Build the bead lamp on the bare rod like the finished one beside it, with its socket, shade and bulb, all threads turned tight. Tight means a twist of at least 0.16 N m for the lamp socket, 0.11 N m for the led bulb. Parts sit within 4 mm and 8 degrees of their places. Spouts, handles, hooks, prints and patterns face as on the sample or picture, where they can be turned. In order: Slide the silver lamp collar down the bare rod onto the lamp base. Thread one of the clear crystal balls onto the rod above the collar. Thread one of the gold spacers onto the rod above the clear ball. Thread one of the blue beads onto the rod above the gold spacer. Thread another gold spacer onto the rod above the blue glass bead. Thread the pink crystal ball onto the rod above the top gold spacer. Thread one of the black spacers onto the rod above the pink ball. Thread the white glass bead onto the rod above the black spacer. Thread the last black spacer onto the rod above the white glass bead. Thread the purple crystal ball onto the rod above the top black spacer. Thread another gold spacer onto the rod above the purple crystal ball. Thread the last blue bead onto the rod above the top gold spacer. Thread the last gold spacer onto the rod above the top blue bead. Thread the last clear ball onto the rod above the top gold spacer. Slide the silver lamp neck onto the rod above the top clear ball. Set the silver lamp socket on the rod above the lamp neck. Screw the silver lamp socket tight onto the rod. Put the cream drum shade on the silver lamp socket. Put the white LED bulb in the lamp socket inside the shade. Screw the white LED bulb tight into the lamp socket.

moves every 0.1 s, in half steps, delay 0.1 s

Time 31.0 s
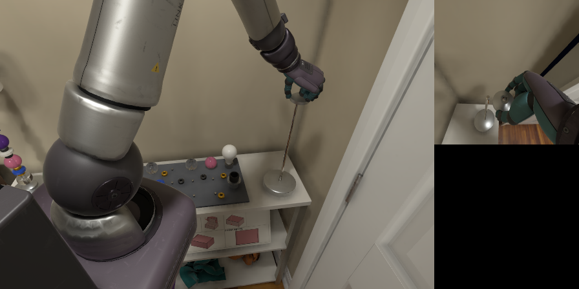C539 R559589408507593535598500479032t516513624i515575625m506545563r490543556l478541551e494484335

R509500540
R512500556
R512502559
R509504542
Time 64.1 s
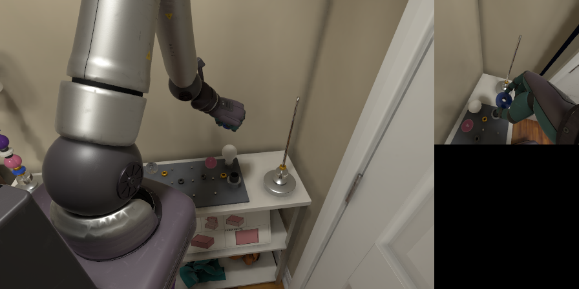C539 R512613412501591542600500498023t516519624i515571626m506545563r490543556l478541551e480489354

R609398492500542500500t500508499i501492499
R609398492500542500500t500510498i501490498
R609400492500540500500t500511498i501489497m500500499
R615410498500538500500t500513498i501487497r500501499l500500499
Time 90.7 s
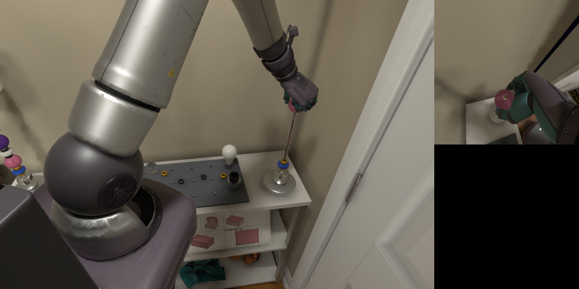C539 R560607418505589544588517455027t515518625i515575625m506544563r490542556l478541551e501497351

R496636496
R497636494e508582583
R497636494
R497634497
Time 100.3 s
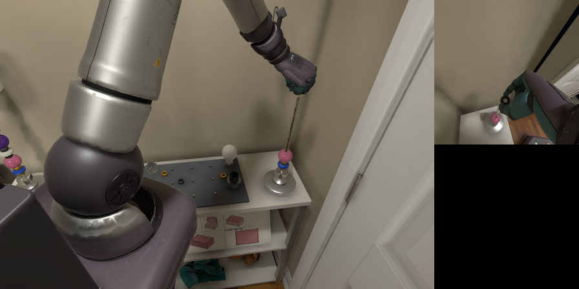C539 R560589417519591537589501454010t515529624i515562625m507545562r490543556l478542551e491489347

R499500499501500499500
R499500499
hold
hold
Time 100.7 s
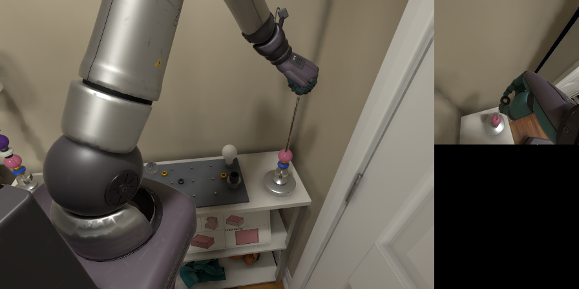C539 R560589418519591538589500454010t515529624i515562625m507545562r490543556l478542551e491489348

hold
Rt503515496
R497500497
hold
hold
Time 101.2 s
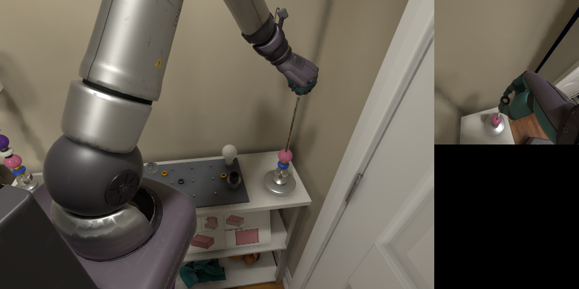C539 R560589418519591538589500454010t516529624i515562625m507545562r490543556l478542551e491489348

hold
R503504500
R504512501
R504522501
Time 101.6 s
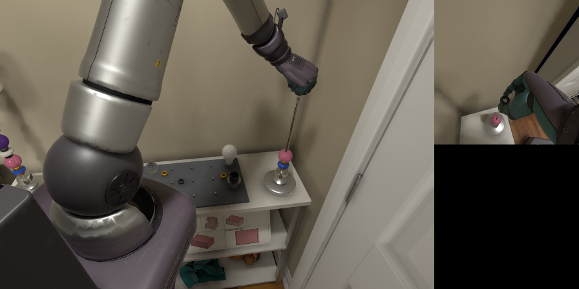C539 R560590418519591538589500454010t517529624i515562625m507545562r490543556l478542551e491489348

R501532501
R499548499
R497568497t500515495
R497594494e509542556
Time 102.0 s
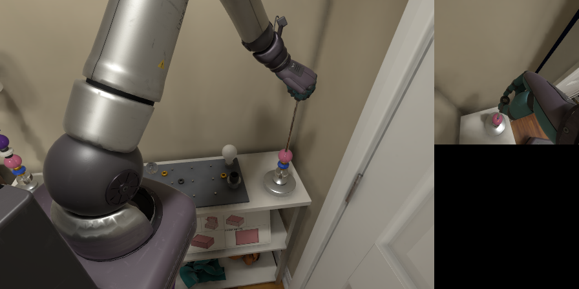C539 R561597418519591538589500454009t516529624i515562625m507545562r490543556l478542551e493492352

R499616496
R499630496
R499636496
R499638496
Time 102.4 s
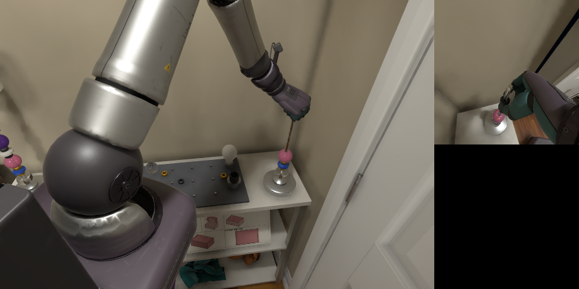C539 R561616418519591538589500454009t516530624i515562625m507545562r490543556l478542551e495502363

R499638496
R499628496
R500610497
R500584497
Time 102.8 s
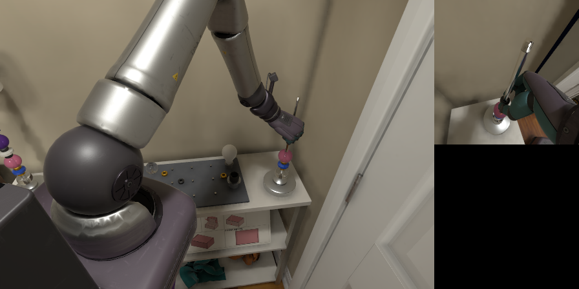C539 R561637418519591538589500454009t516530624i515562625m507545562r490543556l478542551e497516373

R500558497
R500534497
hold
hold
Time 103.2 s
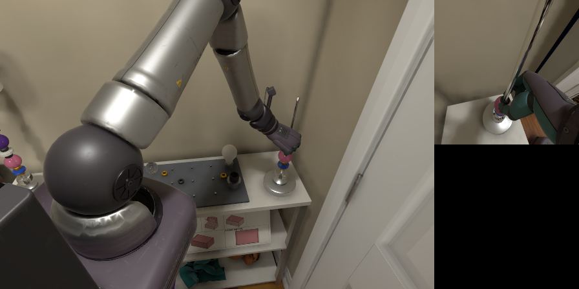C539 R561645418519591538589500454009t516530624i515562625m507545562r490543556l478542551e498521376

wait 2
Rt499507498i501493498
R499498496500498500500t500501500i500499500
R490494479t500498500i500502500
R476488459t500496500i500504500
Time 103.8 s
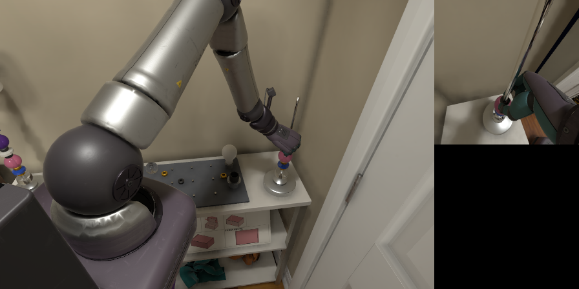C539 R561645418519591538589500454011t516528624i515563626m507545562r490543556l478542551e498522377

R446490444t499490500i500511500m500500502r500499502l500499501
R416494443500502500500t499483500i500519500m500497504r501496504l501497503
R388510460499502501500t499487500i500515500m500498507r500499505l501498506e439484516
R373522481m500499508r500499503l501498505
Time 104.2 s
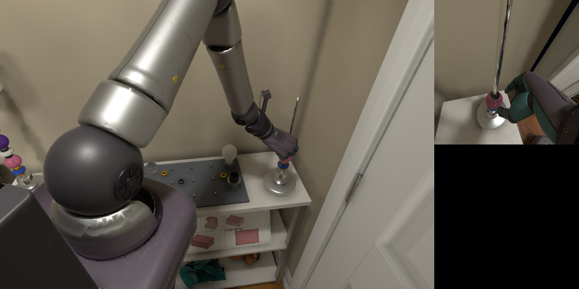C539 R554644411519591538589500455027t516518624i515575626m507544565r490541558l478541552e494518376

R364534498497502500500m500500506r500501504l500500502
R361538504497504500500m500501504r500501503l500500502
R361538504r500501503
R361538507497504503500r500500502
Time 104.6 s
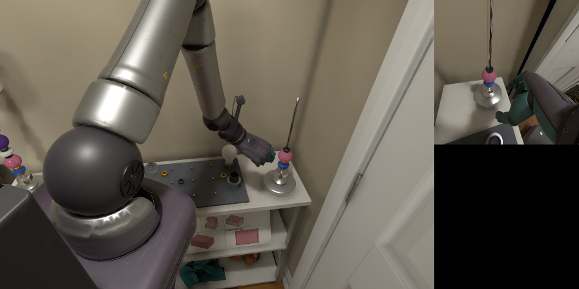C539 R533648409520591537589500454037t515511624i515583626m507543573r490541563l478539557e484518381

R361538507l500500502
R361538507497504503500r500499501
R361538507r500499501
R363538505499504501500r500499501
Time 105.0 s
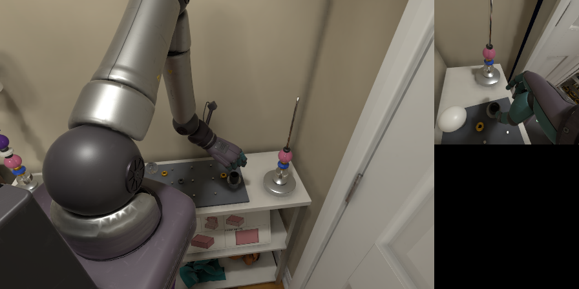C539 R511654411519592535588500452038t515511624i515583626m507544574r490541565l478539559e474523385

R361538507l501500500
R363538505497504503500
R361538507
R364538507497504503500
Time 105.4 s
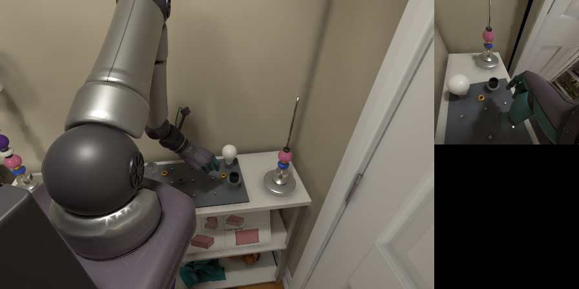C539 R489661412520592534587500450038t515511624i515583626m507544574r490540566l479539559e464529389

R363538505e428552513
R363538505499502501500e427552509
R361536507499502501500e427556506
R361538507499504501500e429562503
